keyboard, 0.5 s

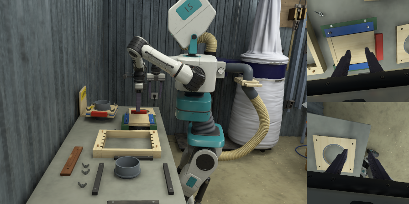R 31 498 1941, 1 100 0, 100 -1 9, 64. L -74 494 1612, 0 100 1, -7 -1 100, 44. Base. Camera 608, 1 27 96, 100 -4 0

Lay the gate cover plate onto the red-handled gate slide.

R> a18 f64 s47 q2 L> a3 r21 s136
